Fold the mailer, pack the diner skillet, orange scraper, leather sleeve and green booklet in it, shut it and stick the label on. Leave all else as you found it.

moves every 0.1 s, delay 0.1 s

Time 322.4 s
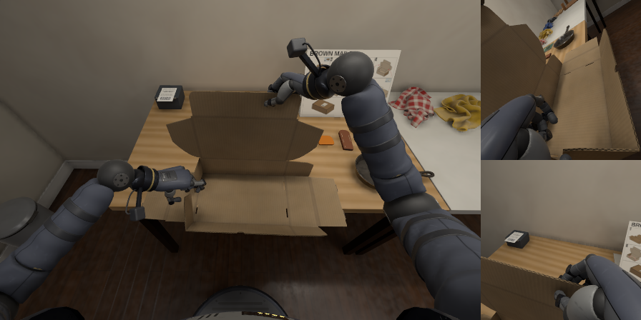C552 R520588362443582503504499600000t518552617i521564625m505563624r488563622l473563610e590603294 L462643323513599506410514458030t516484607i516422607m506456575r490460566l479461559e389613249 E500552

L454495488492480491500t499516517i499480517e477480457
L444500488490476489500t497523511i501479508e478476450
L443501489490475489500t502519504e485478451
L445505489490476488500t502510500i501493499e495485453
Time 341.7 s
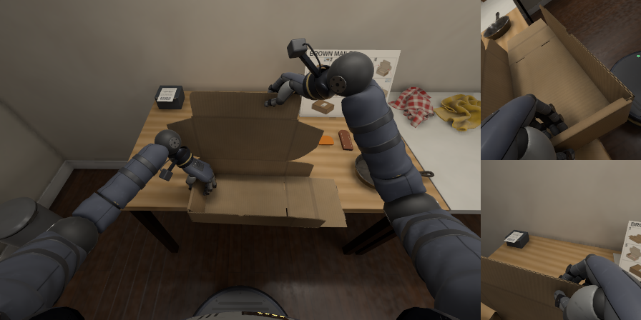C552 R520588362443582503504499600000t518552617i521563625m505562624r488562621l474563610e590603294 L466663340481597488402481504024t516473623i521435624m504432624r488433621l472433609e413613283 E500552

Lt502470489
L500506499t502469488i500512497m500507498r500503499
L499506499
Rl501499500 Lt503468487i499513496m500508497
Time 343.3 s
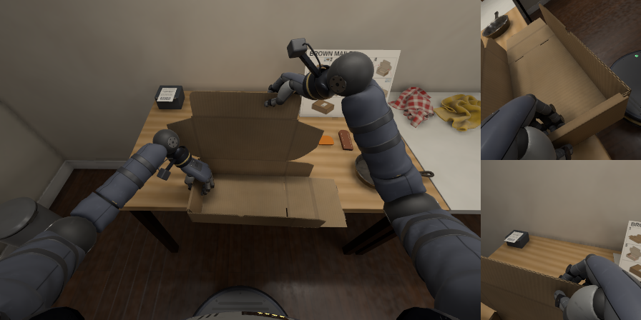C552 R520588362443582503504499600000t518552617i521563625m505562624r488562621l473562610e590603294 L464663340480597487402481504016t516466622i521437624m505435624r488435621l472433609e412613283 E500552

L498505499
hold
Li500515495m500509496r500503500l500502500
L500503500t502476489i500514495m500505499l500503500
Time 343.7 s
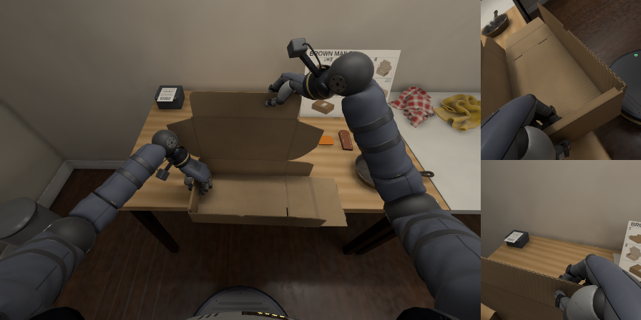C552 R520588362443582503504499600000t518552617i521563625m505562624r488562621l473563610e590603294 L463664340480597487402480504005t516461621i520441623m504441622r488438620l472437609e412613282 E500552

hold
Lm500506499r500502500
Lt502476489i499515495m500507498r500503499l500501500
hold
Lt502475488i499516494m500508497l500502500
hold
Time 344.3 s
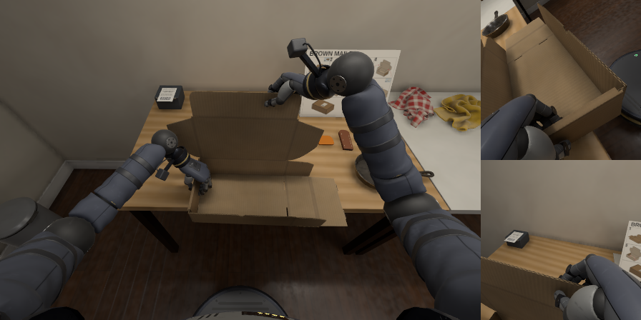C552 R520588362443582503504499600000t518552617i521563625m505563624r488562621l473563610e590603294 L463663340480597487402481504005t516461622i522442624m504441623r488440620l472441609e411613282 E500552

hold
L499507499504500494500t501477490i498514495
L499509498507501489500t500481493i499512496m501506498r500501500
L499512498508501487500t500484495i499509497
L499515498508500487500t500486496i500508498m501504499r500499501
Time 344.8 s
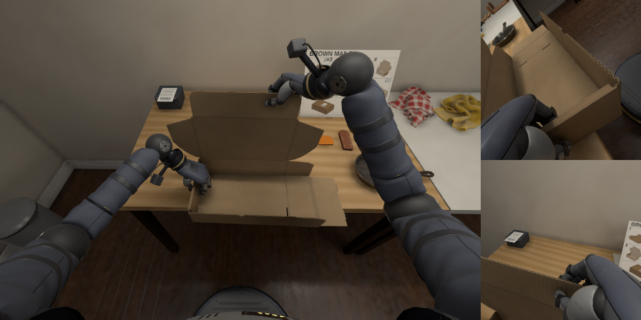C552 R520588363443582503504499600000t518552617i521563625m505563624r488562621l473563610e590603294 L463665341493600496400493504004t515462623i521443624m504443623r488441620l472442609e408615277 E500552

L499518499505500490500t500486495i499506498m500503499
L499520499501500492500t501487495m500502499
L500519500t501488496i500505498m500502499r500501500
L500518499t502489496
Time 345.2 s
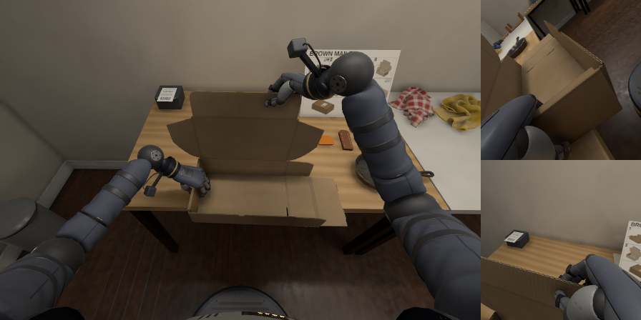C552 R520588362443582503504499600000t518552617i521563625m505563624r488562621l473563610e590603294 L463669340505600501400505504005t514463623i520444624m504443622r488440621l472442609e407617273 E500552

L500517499t502486495i500505498m500500501
Lt502486495
hold
hold
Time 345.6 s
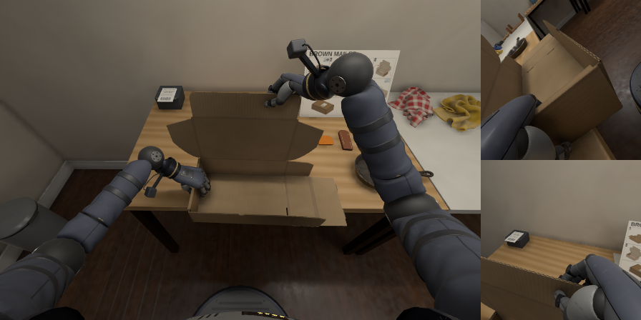C552 R520588363443582503504499600000t518552617i521563625m505563624r488562621l473563610e590603295 L463670341505600502400504505005t515463623i521444624m504443623r488441621l472442609e408617273 E500552

R498502505505501490500 L500514498t502483494i499507498m500501500
R497501506512502480500 L500513498t504472487i499513495m500505498r500502499
R497501504516504478500t503523484l501500500 L500511498t504469484i499515493r500503499
R498502500519505481500 L500510498t505468484i499516493m500506497l501501500
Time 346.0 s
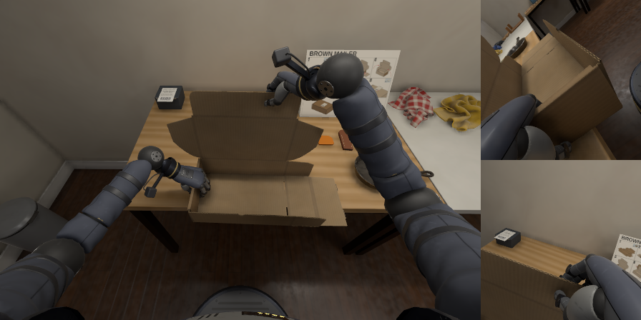C552 R520588364459590515504486599000t518552617i521563625m505562625r488562621l473563610e590601296 L463669341504600502400504505004t515463623i521444624m504443623r488442620l472442609e408617273 E500552

R498503497522506484500i499485495l502498499
R498504495524506486500
R497505493525506488500
R497507492526506490500m499487493l501498500
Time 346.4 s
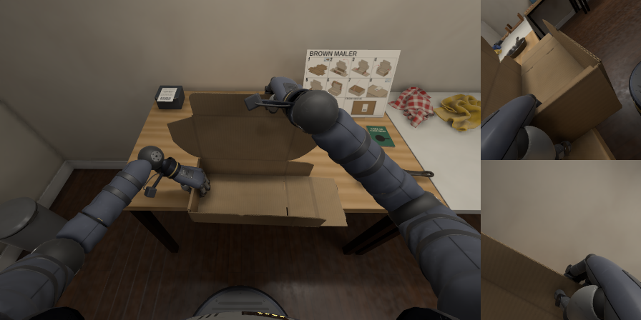C552 R520589362481586547504453588000t518553617i521562625m505561625r488561621l473565610e592602294 L463669341504600502400504505004t515462623i519444624m504443623r488443620l472443609e408617273 E500552

R499509492528505493500e508518477 Ll501502499
R500511492529505496500e510520472
R500512491530504498500e506521469
R499513491530504498500i499487495m501488493l504494499e503521470
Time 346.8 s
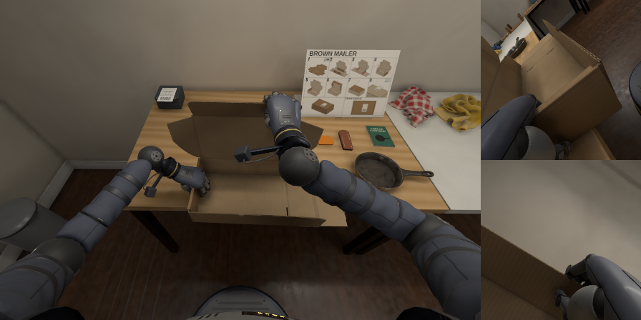C552 R519591358489561578502421562000t518552617i521562624m503561625r488562621l472569610e596609284 L463669341504600502400504505004t515462623i519444624m504443623r488443620l472443609e407617273 E500552

R499518492529504498500e500519472
R499522493527503499500l503495499e497516476
R498523496521502499500t502522485l502497499e495512485
R498522500514502500500
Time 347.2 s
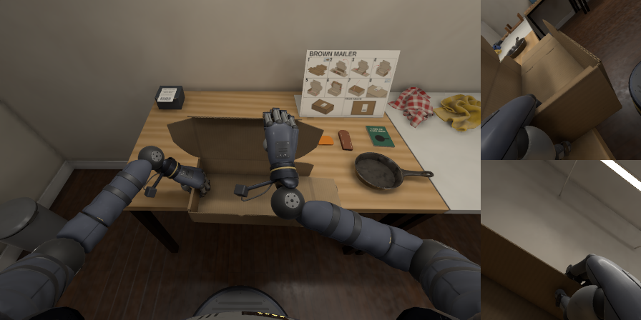C552 R519596354491525596501403526000t518554616i521563625m503562625r488563622l473567610e599616272 L463670341504600502400504505004t515462623i519444624m504443623r488443620l472443609e408617273 E500552

R499521504511502500500
R499521505509501500500t503519487i500483494l501499500
R499517505504501500500
R499510504499501501500
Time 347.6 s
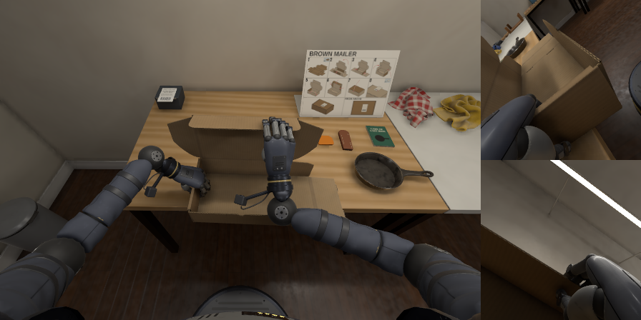C552 R519600354491508599500400508000t517554616i521565625m503565625r488565622l474567609e597618271 L463669341504600502400504505004t515462623i519444624m504443623r488443620l472443609e408617273 E500552

R499501505490501501500
R500494506482501501500
R500490505479500501500
R499489505480500502500t502515490i499487496m501487494r501494498l499500500e500497507
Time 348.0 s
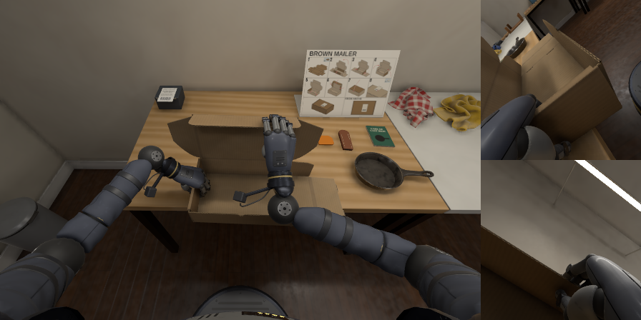C552 R519598354492522597501403523000t517554616i521564625m503564625r488565622l474567609e597618270 L463669341504600502400504505004t515462623i519444624m504443623r488443620l472443609e408617273 E500552

R499490506481501501500t501505497i500496499m500496498r500498499
R499492506483501501500t500499500i500501500m500501500r500501500l500501500
R499494505485500501500t500498500i500502500m500503500r500503500l500502500
R499495505487500501500t500497501i500503500m500503500r500504500l500503500
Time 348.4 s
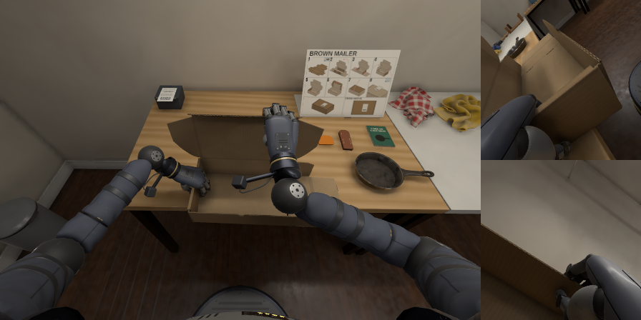C552 R519594355492546588502412547000t517553616i521566625m503566625r488566622l473568609e597616274 L463669341504600502400504505004t515462623i519444624m504443623r488443620l472443609e408617273 E500552

R500496506488500500500t500496501i500504500m500504500r500504500l501504500
R503495505489500500500t499486504i500505500m500504500r500504500l500505500
R518495503490500501500t499476506i500509500m501508500r500507500l500509500e516487503
R535496501491499502500t499476506i500506500m501505500r500505500l499506500e534480493
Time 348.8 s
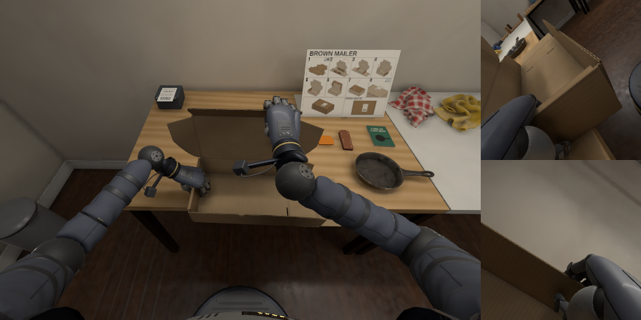C552 R521593356491561579502421562013t516544619i521571625m503570625r488571622l474573609e596614278 L463669341504600502400504505004t515462623i519444624m504443623r488443620l472443609e408617273 E500552

R545496500491499502500t499482504i500501500l499502500e543475486
R546496499491499502500t499490502e544472482
R544497499491498502500e543468478
R542501499489498502500t500494500i500503500m500503500r500503500l500503500e541465476
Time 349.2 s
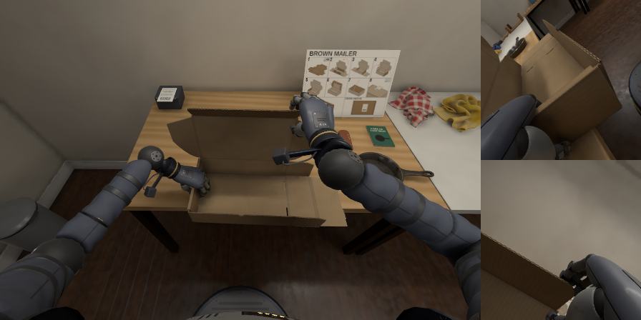C552 R539591355488571570504430571038t515521624i521574625m504575625r488575622l473577610e612604273 L463669341504600502400504505004t515462623i519444624m504443623r488443620l472443609e407617273 E500552

R536512496484497502500t500487500i500512500m500511500r500511500l500511500e536463477
R530526492479496503500t500485500i500515500m500514500r500514500l500511499
R525537490474495503500
R521543489471495503500t500499500i500500501m500501500r500501499l500501499
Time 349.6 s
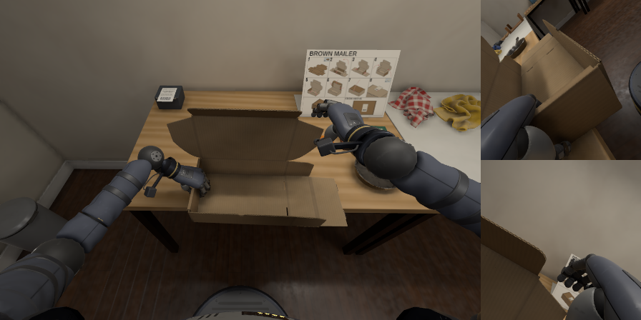C552 R554599350482586548501451587064t515508624i521587625m504586625r488587622l473588610e628588263 L463669341504600502400504505004t515462623i519444624m504443623r488443620l472443609e407617273 E500552

R519547490472495502500t500494500i500505500m500506500r500506499l499507498
R517550491474496500500t500486500i500513500m500514500r500514500l499516494
R514555495476498496500t500481499i500518499m500518500r500519500
R511555498480500493500
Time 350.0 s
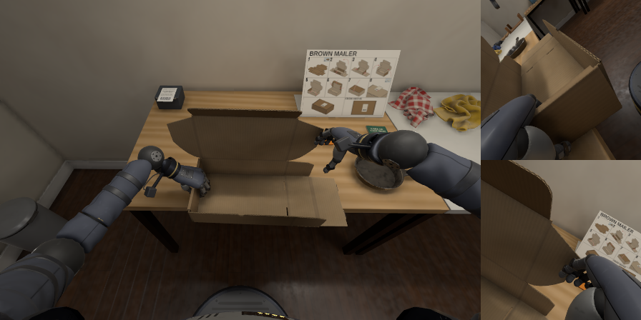C552 R563624344480598505496494600093t515493624i521601625m504601625r487602622l473598606e632582260 L463669341504600502400504505004t515462623i519444624m504443623r488443620l472443609e407617273 E500552

R506536500488500494500l499507497
Rr500501500
R500501501
hold
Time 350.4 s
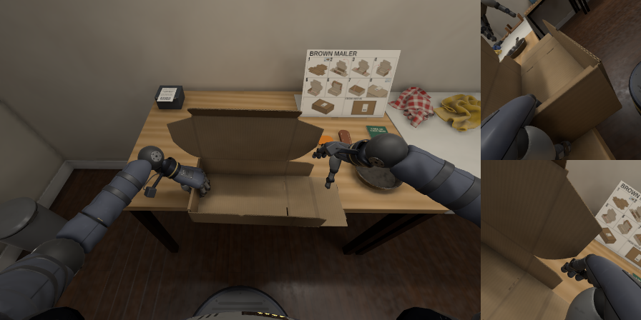C552 R565633343485599494495505600096t515488623i521605624m504606625r487607622l472604602e630585263 L463669341504600502400504505004t515462623i519444624m504443623r488443620l472443609e408617273 E500552

R500501502l500500501
hold
R500502503
R500502504l500501500
